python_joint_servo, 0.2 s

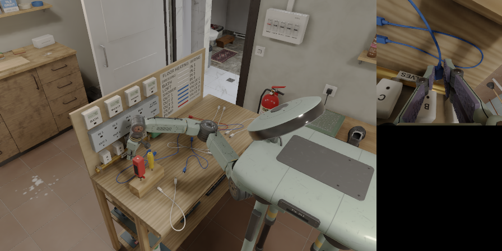R joints 33 95 -77 85 86 -91 30, 838 121 893, 23 10 -97, -39 92 0, 16. Torso joints 589. Base. Camera -45 738 1919, 49 -62 -62, -78 -63 1
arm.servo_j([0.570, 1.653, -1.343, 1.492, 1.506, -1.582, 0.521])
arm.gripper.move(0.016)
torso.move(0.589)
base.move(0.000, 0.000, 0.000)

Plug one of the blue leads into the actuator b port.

arm.servo_j([0.498, 1.700, -1.371, 1.407, 1.472, -1.607, 0.811])
arm.gripper.move(0.000)
torso.move(0.588)
